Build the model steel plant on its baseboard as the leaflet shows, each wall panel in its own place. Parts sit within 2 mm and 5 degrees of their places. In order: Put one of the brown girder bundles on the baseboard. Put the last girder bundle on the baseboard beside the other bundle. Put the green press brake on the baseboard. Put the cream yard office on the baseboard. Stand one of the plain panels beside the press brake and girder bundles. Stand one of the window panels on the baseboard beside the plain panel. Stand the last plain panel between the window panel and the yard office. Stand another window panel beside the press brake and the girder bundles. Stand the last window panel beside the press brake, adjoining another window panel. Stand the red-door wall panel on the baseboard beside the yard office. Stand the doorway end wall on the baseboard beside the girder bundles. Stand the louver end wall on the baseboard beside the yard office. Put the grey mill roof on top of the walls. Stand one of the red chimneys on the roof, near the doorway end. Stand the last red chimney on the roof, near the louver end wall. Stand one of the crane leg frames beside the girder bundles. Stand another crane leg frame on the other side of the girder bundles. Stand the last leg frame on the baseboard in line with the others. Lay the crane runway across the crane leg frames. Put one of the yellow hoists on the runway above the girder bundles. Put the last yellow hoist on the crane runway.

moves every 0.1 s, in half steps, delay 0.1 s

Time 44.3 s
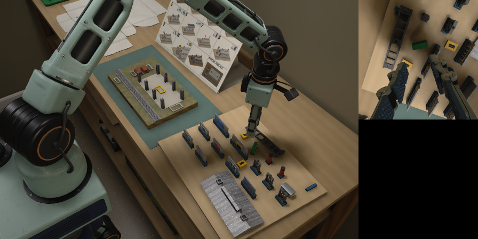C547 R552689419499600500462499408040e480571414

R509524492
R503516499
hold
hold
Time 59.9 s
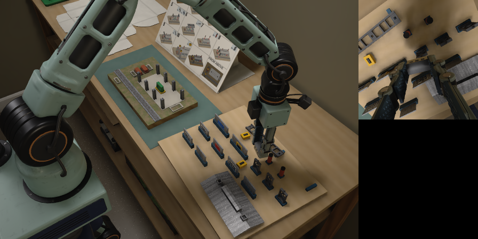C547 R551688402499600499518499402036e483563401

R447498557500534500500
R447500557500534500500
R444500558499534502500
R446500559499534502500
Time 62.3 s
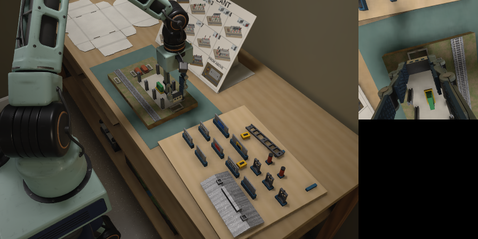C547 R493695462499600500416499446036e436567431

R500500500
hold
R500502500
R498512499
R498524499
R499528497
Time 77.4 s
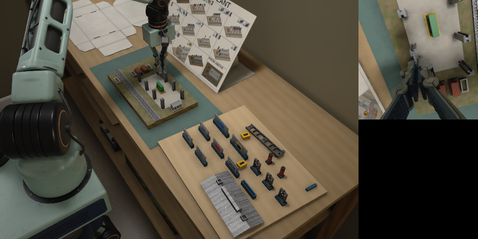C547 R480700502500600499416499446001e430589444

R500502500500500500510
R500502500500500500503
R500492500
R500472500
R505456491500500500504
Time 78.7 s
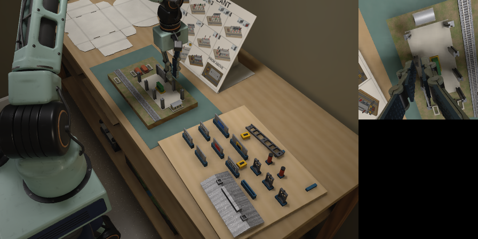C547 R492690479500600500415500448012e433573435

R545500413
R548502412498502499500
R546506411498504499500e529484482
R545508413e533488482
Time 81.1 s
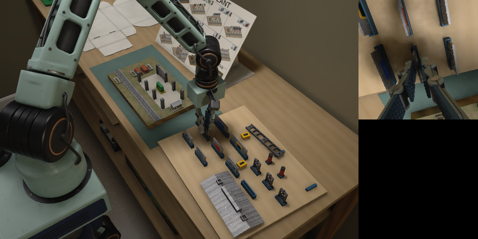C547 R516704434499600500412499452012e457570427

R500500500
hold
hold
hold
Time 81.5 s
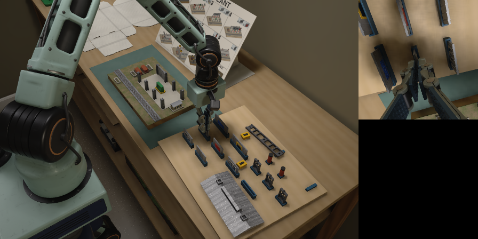C547 R516704434499600500412499452002e457570427

hold
R500492500
R500480500
R500464500
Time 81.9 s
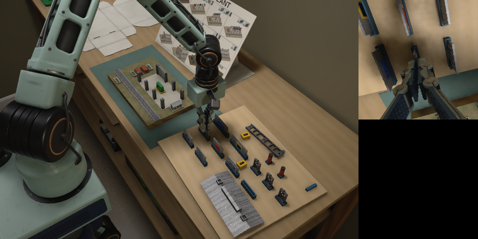C547 R516703434500600500412500452001e457569427

R500450500
R500448500
R498456499
R500472500
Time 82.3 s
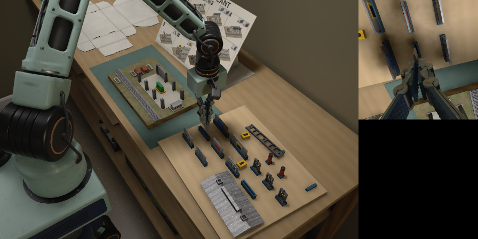C547 R516693434500600500412500452001e453564424

hold
hold
hold
hold
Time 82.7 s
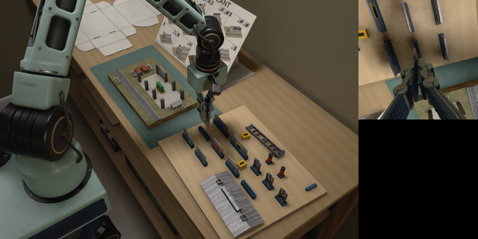C547 R516690434499600500412499452001e452562423

R497488505
R492476514
R481476537
R471486559500498500500e465506517
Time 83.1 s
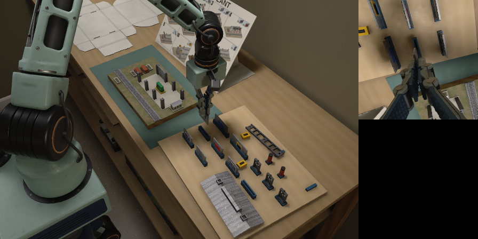C547 R515687436500600500412499453001e450561422

R461488577500496500500
R455488587500496500500
R453488591500496500500
R454490593500496500500
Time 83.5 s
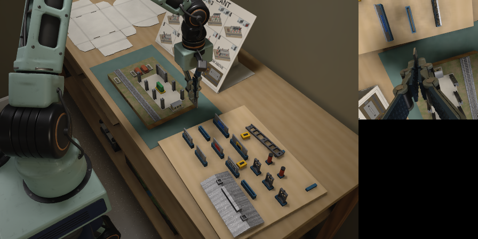C547 R506684453500600499413499450001e442562426

R455494592501496503500
R453496591502496501500
R452498592502496501500e471530527
R453498591500496500500
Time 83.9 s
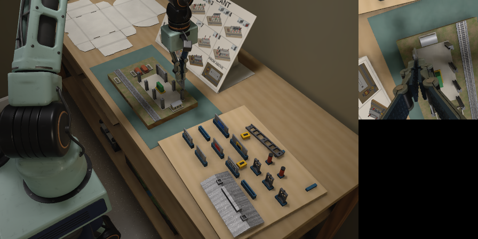C547 R496683473499600499415499448001e435567431

R461500577500496500500
R471504559
R482514536
R493522517
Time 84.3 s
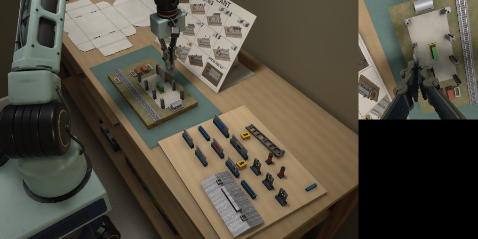C547 R488683489499600498416499446001e431574436

R497520505
R500510500
R500504500
R500502500
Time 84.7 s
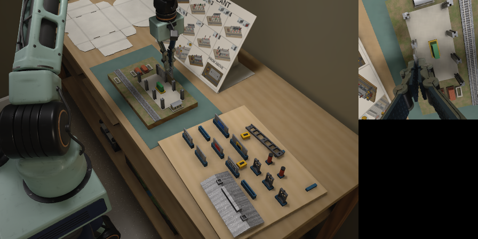C547 R487687490499600499416499446001e431576438

hold
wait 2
R500504500
R500508500
R500510500
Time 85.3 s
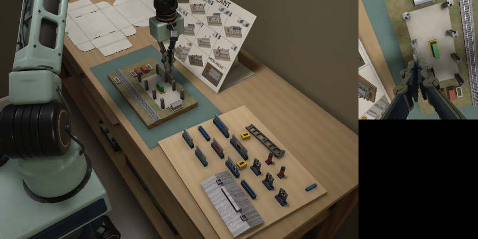C547 R487687490499600499416499446001e431577438

R500508500
R500506500
R501506498
R501508498
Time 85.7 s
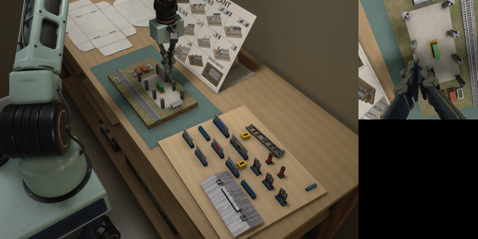C547 R487689490499600499416499446001e431577438

R500510500
R500512500
R500512500
R500510500
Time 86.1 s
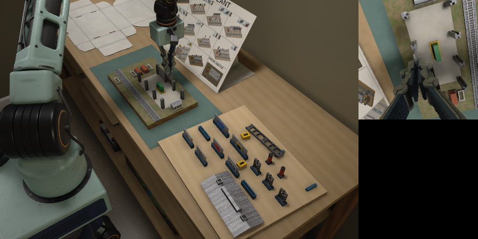C547 R487691490499600499416499446001e431578439

R500510500
R500512500501500498500
R500512500
R500512500
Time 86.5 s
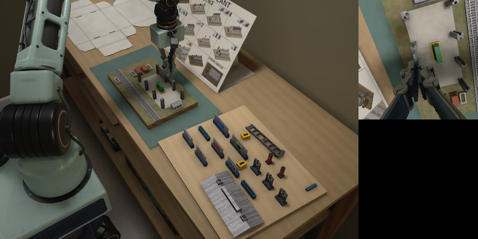C547 R488694490500600499416499446001e432579439

R500512500
R500512500
R500510500
R500510500
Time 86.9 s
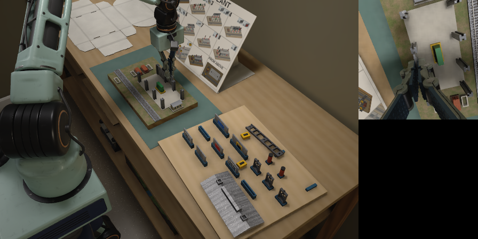C547 R487696490500600499416500446001e432581440

R500510500
R500512500
R500512500
R500510500
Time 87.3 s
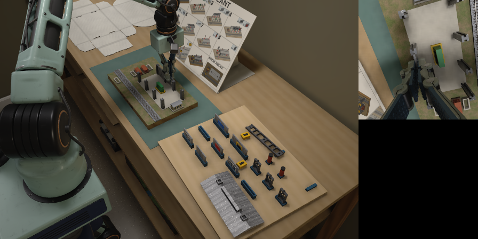C547 R487699490500600499416500446001e432582441

R500506500
R500504500
hold
hold
R500502500500500500510
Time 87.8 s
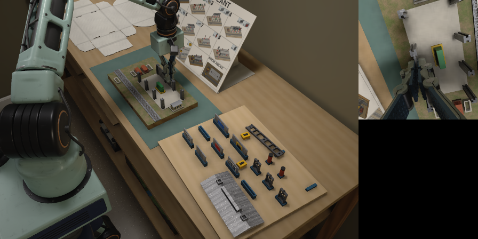C547 R487700490500600499416500446001e433583441

R500502500500500500503
R501490498
R501470498
R504454489500500500504
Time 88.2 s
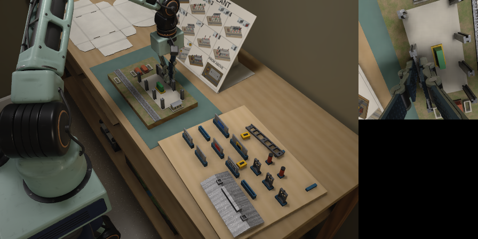C547 R487699490500600499416500446008e432582441

R510452471
R517464445e496462475
R524482422e501460473
R528496406499502502500e511460472
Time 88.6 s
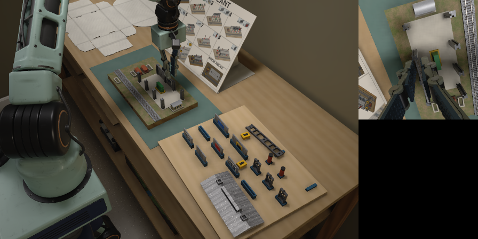C547 R490690483500600500416500446012e432574436

R532500399499504502500
R533500397498504499500
R532502396498504499500
R531504398
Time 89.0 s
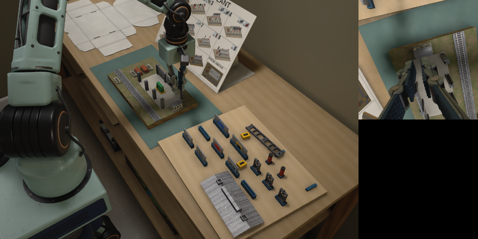C547 R496690462500600500415500448012e435566429

R533504397498502499500
R532504399498504499500
R531504398
R531506398497502501500e537488475
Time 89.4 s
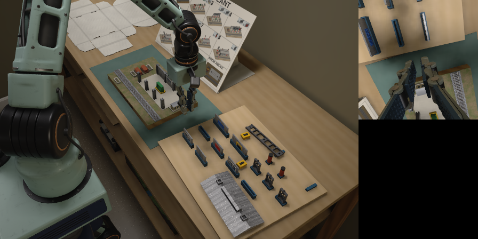C547 R503691439500600500414500450012e443559422

R533506397497504501500e539490476
R530504407e539490476
R526504418e536492477
R518512441500502500500e531500486
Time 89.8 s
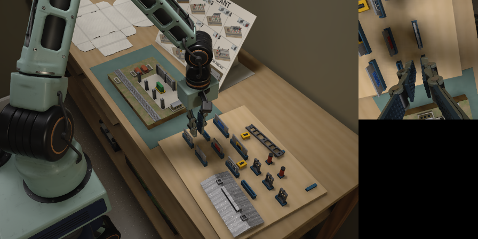C547 R510692418500600500412499452012e452556416

R509524468
R504524489
R500516496
R500506500
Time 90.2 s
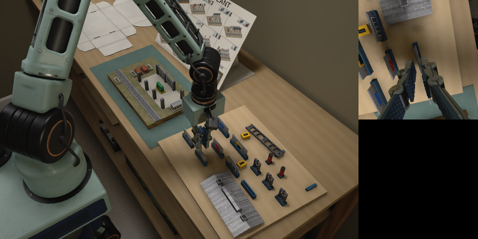C547 R512696409499600500412499452012e458557414

hold
hold
hold
R499518502
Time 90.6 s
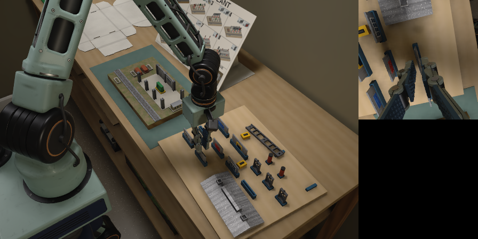C547 R512697409499600500412499452012e459558415

R499534502
R499538502
R500530500
R498518499
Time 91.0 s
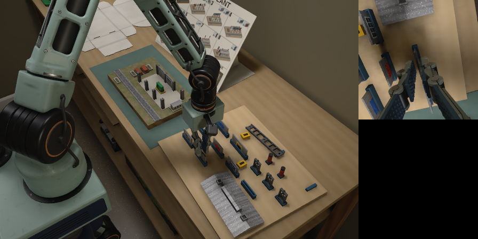C547 R512702410499600500412499452012e462561416

hold
hold
R500498500500500500488
hold
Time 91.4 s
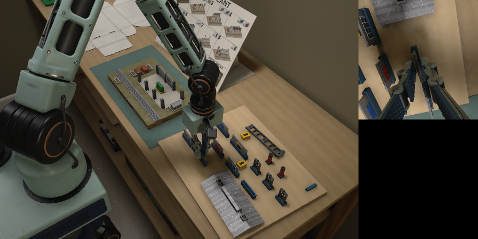C547 R512705409500600500412499452012e464562417

hold
hold
hold
hold
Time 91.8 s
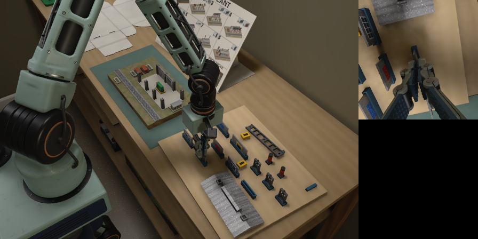C547 R512704409499600500412499452002e463562417

R500498500
R500488500
R500474500
R500456500
R500446500
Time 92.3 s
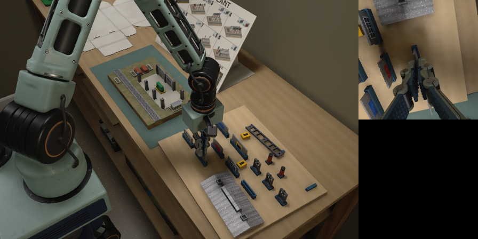C547 R512702409500600500412500452001e462560416

R499450502
R499464502
R500480500
hold
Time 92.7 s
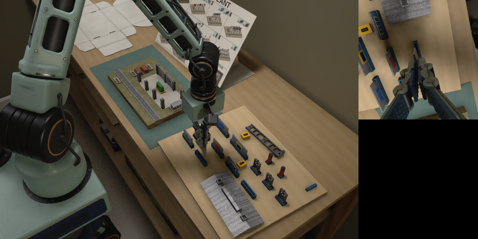C547 R512691410500600500412500452001e455555412

hold
hold
R499488506
R497478514
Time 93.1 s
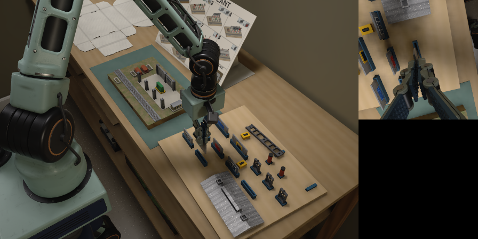C547 R512690410499600500412499452001e455554412

R491482536500498500500
R485490558
R479494580500498500500
R477494593500496500500
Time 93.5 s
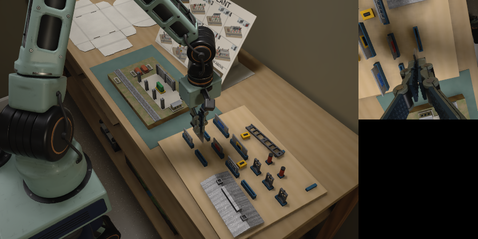C547 R510687419500600499413499452001e450553413

R476494599e461520535
R476492599502498501500e464522535
R474492598502496501500e469522531
R477492597e475522527
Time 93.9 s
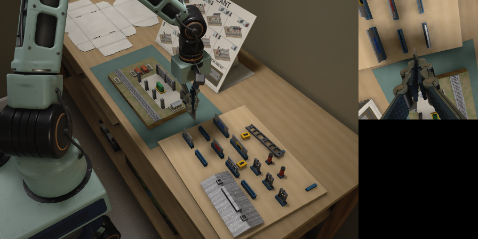C547 R504685440499600499414499450001e442558421

R478494596500498500500
R476494599500496500500
R475496596
R477496593503496499500
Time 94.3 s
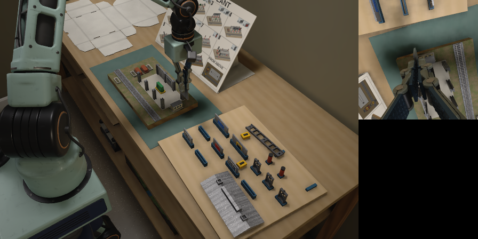C547 R499684462500600498415499447001e436564427

R480498579
R484502560502498501500
R491512536
R497522517
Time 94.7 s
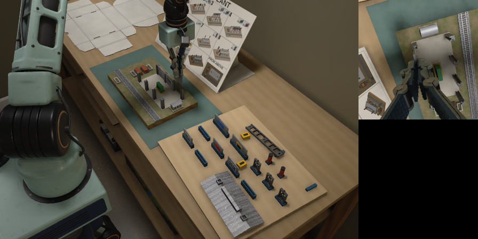C547 R495684477499600498416499446001e434570433

R500520504
R500510500
hold
R500502500
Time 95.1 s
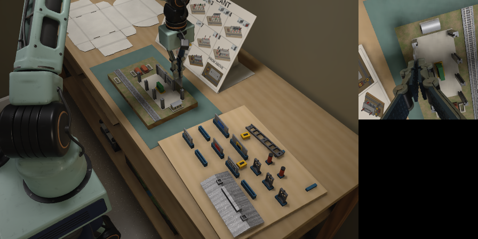C547 R495687478499600499416499446001e435572434

hold
hold
hold
R500504500
R498508499
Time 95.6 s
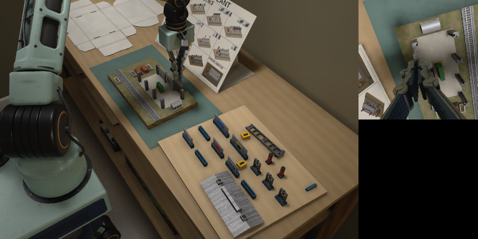C547 R495687478499600499416499446001e435572434

R498508499
R500506500
R500506500
R500508500
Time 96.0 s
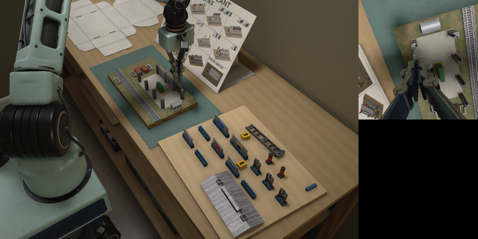C547 R495689478499600499416499446001e435573435

R500508500
R500510500
R500512500
R500512500
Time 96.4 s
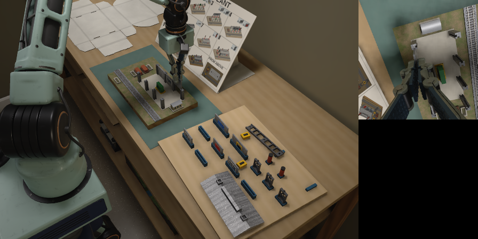C547 R495691478499600499416499446001e435574435

R500510500
R500510500
R500512500
R500512500
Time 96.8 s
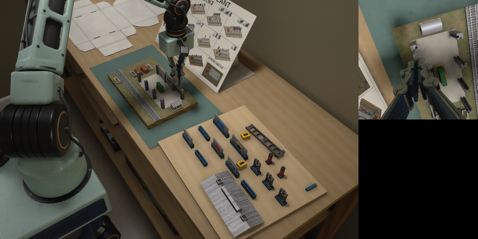C547 R495693478499600499416499446001e436575436

R500512500
R500510500
R500510500
R500512500
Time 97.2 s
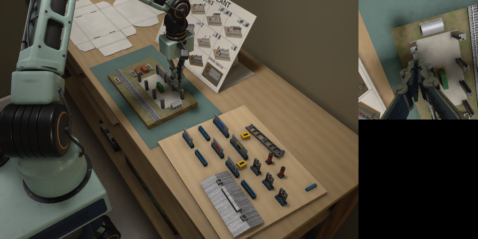C547 R495696478499600499416499446001e436576437

R500512500
R500510500e495508504
R500510500
R500512500
